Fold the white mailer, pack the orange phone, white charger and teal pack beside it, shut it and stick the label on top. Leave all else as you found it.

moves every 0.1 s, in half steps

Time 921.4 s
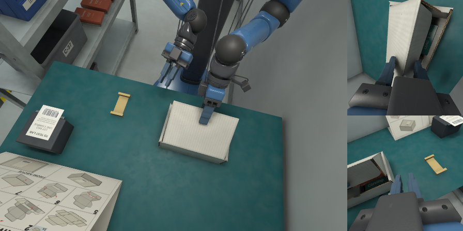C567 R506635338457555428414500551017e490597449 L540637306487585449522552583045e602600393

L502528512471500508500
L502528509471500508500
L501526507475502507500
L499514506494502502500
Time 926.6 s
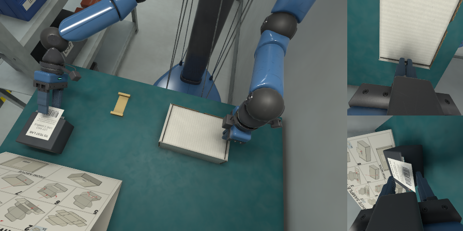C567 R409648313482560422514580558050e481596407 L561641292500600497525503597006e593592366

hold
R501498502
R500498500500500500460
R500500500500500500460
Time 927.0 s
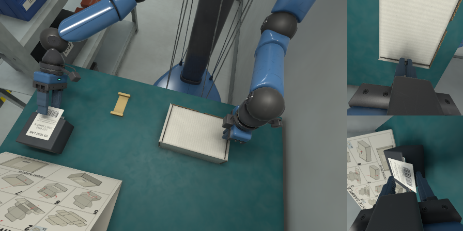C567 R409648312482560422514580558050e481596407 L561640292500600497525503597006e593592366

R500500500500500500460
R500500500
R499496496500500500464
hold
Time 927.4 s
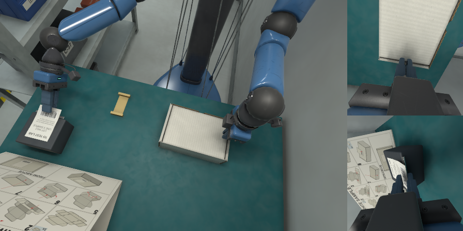C567 R409648313482560422514580559006e481596407 L561640292500600497525503597006e593592366

R500502497
hold
R503510503
R501498504
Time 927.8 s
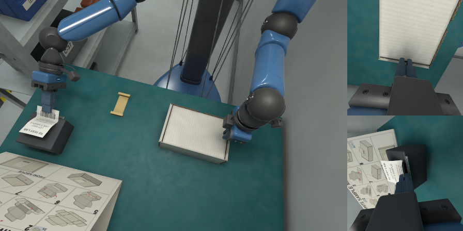C567 R409647312481559422514581558000e481596407 L561640292500600497525503597006e593592366

R501480504
R500454503
R502436499
R509422492498500501500
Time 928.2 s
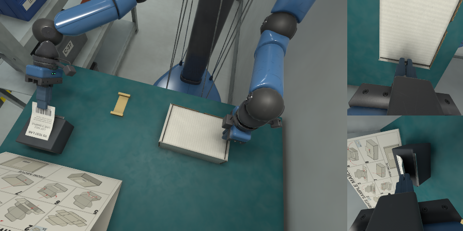C567 R409638312482560422514580559000e482596408 L561640292500600497525503597006e593592366

R521418485
R551440487497500500500
R581468491
R596488494497500500500
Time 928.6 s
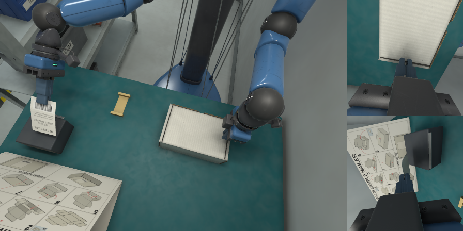C567 R420625310481559422514581557000e489598411 L561640292500600497525503597006e593592366

R598496497496500501500
R600500499496500501500
R598500497496500501500
R597500499
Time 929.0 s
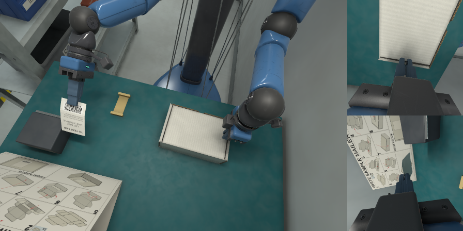C567 R442625309480557420513582555000e500600420 L561640292500600497525503597006e593592366

R597502499497500500500
R597502499496500501500
R598500497496500501500
R598500497
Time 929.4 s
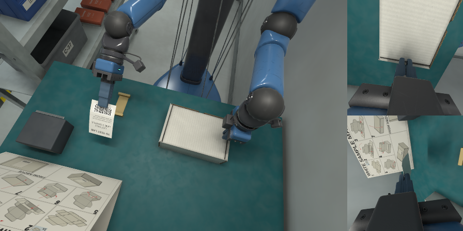C567 R463625309479555419513584553000e506601430 L561640292500600497525503597006e593592366

R597500499497500500500
R597500499
R600502499497500500500
R598500497496500501500
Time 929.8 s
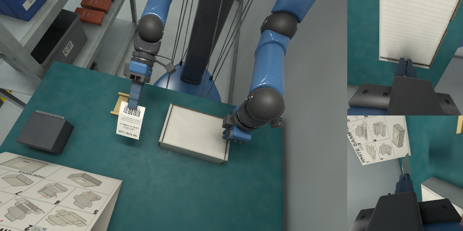C567 R485625308479553418513585552000e505600436 L561640292500600497525503597006e593592366

R597500499
R597502499497500500500
R598502497
R598500497497500500500
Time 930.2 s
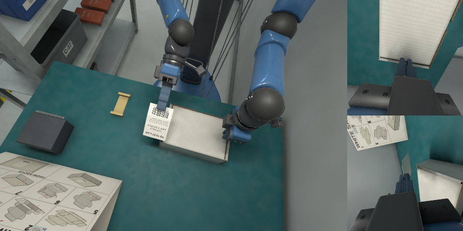C567 R507625308478551417513586550000e502600434 L561640292500600497525503597006e593592366

R597500496
R588504490
R579508482499498498500
R561510484
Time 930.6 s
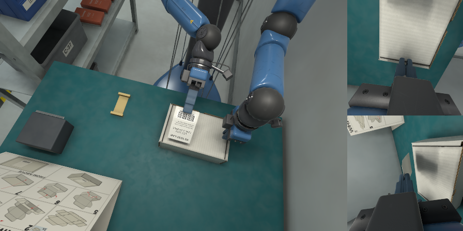C567 R527626306478550416513587548000e504601426 L561640292500600497525503597006e593592366

R545510489
R529510494
R515510496
R506508498
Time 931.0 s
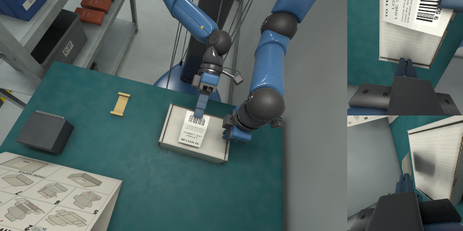C567 R534629304478550416513587548000e506601422 L561640292500600497525503597006e593592366

hold
hold
R500516500
R500530500
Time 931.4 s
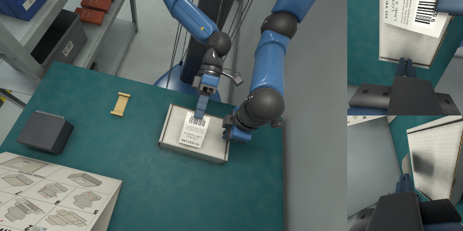C567 R534630303478550416513587548000e506601422 L561640292500600497525503597006e593592366

R498526501
R501518504
R503518510
R505522516
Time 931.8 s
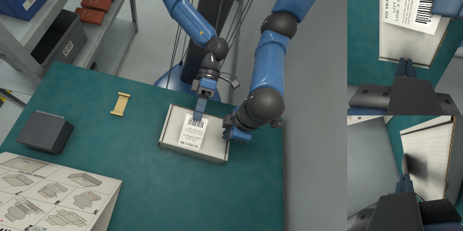C567 R534636304478550416513587548000e506601422 L561640292500600497525503597006e593592366

R504526517
R503526516
R502526512
R502526509
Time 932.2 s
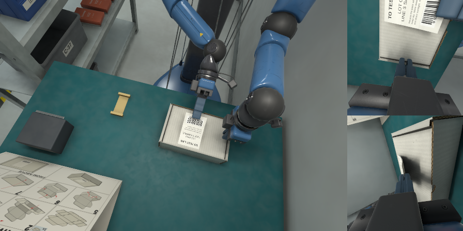C567 R535641308478550416513587548000e505601424 L561640292500600497525503597006e593592366

R504524507
R502520506500500500511
hold
R503502503
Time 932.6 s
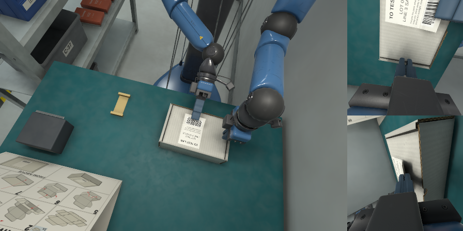C567 R535646309478550416513587548008e505601424 L561641292500600497525503597006e593592366

hold
hold
hold
R506492526
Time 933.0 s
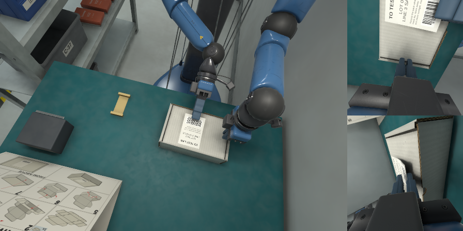C567 R536646309478550416513587548011e505601424 L561640292500600497525503597006e593592366

R507482553500500500504 L493500501
R483470565 L459500513
R452458565500500500540 L421502523
R426458555500500500539 L403504527
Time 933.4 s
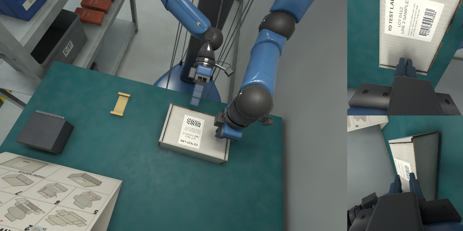C567 R532639322479550416512587549029e497600435 L552641294500600497525503597006e590591366

R412462544500502500540 L403506527
R407464537500502500540 L420526522
R414466534498500501536 L440544515
R452480521498500501500 L471540508
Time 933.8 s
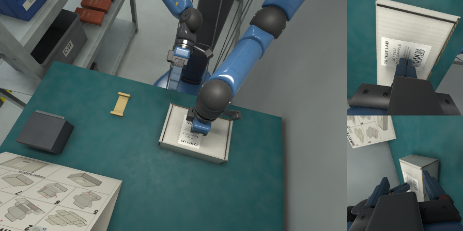C567 R512631331479550416513586549087e491596452 L534647299501600497525503597006e582589365

R487492506 L493528504500500503540
R500498500 L500514500500500503540
L503510500500500500540
L503508500502500499540
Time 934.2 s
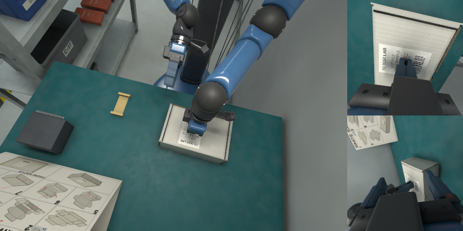C567 R511630332478550416513587548094e491595454 L533649299499600496525504597009e581588365

L503508503502500499540
L504508505502500499540
L506510508502500499540
L505508506500500500540
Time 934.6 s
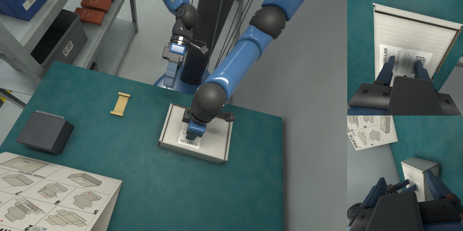C567 R510630332478550416513587548094e491595454 L533649300499600497525503597056e581588365

L503508497500500500538
hold
L503508500
hold
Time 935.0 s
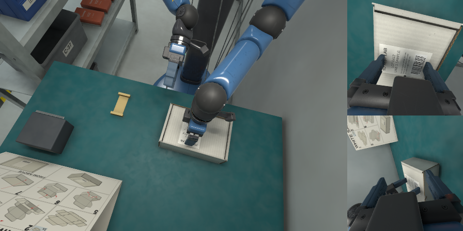C567 R510631332478550416513587548094e491595454 L533649299499600497525503597093e582588365

hold
hold
hold
L509474505
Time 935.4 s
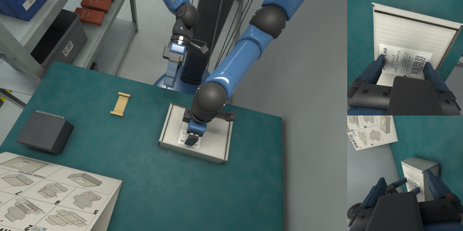C567 R511630332478550416513587548094e491595454 L533649299499600497525503597093e581588365

L519440510500498500500
L538434515497486503500
L557450526498476504500
L566462531498470507500
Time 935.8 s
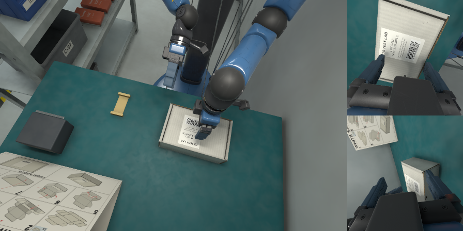C567 R510631332478550416513587548094e491595454 L540637303498600496516505599094e587592370

L571466530498470507500
L572470532498470507500
L569470531497470505500
L571470530497470505500
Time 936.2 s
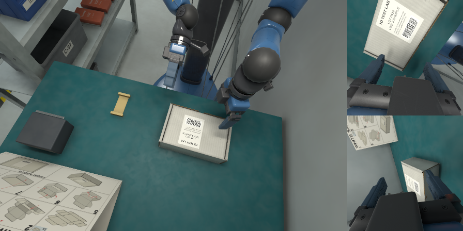C567 R511630332478550416513587548094e491595454 L556630310493599492492508599094e597597380

L567472528499472506500
R500500500 L542482520500482503500
hold
hold
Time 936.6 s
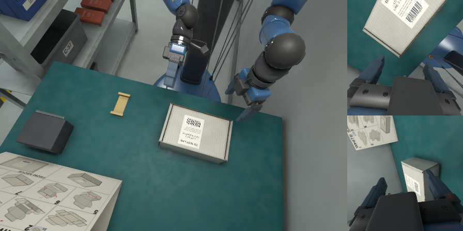C567 R511630332478550416513587548094e491595454 L565626314492599490479508597094e602599386

hold
hold
hold
hold
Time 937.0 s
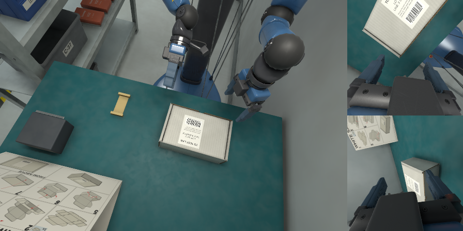C567 R510631332478550416513587548094e491595454 L565627314492599490479508597094e602599386

hold
hold
hold
hold
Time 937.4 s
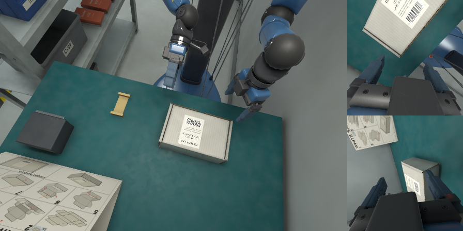C567 R510631332478550416513587548094e491595454 L565627314492599490479508597094e602599386

hold
hold
hold
hold
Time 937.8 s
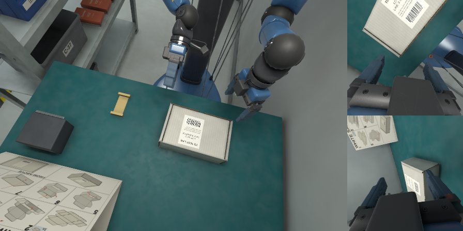C567 R511631332478550416513587548094e491595454 L565627314492599490479508597094e602599386

hold
hold
hold
hold
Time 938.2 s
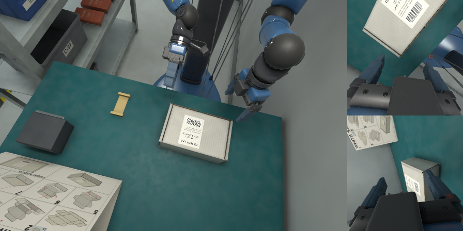C567 R510631332478550416513587548094e491595454 L565627314492599490479508597094e602599386

done
